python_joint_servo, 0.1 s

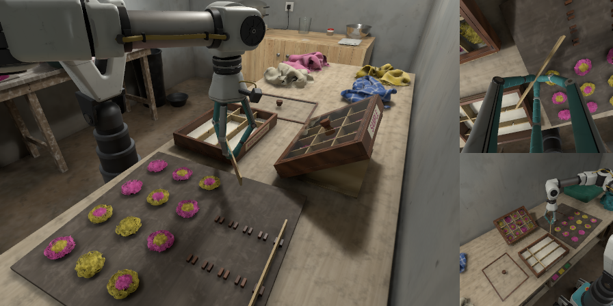R joints 106 26 -99 89 -84 85 15, 560 -20 94, 4 -2 -100, -68 -73 -2, 0, tips 0 -8 199, 4 4 199, -4 3 199. Torso joints 269. Base. Camera 879 -474 472, -48 68 -56, 82 57 -1
arm.servo_j([1.854, 0.452, -1.733, 1.553, -1.459, 1.486, 0.261])
arm.gripper.move(0.000)
arm.move_thumb(0.000, -0.008, 0.199)
arm.move_index(0.004, 0.004, 0.199)
arm.move_middle(-0.004, 0.003, 0.199)
torso.move(0.269)
base.move(0.000, 0.000, 0.000)

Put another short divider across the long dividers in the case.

arm.servo_j([1.862, 0.353, -1.705, 1.618, -1.455, 1.492, 0.208])
arm.gripper.move(0.018)
arm.move_thumb(0.000, 0.011, 0.192)
arm.move_index(-0.016, -0.009, 0.189)
arm.move_middle(0.013, -0.013, 0.189)
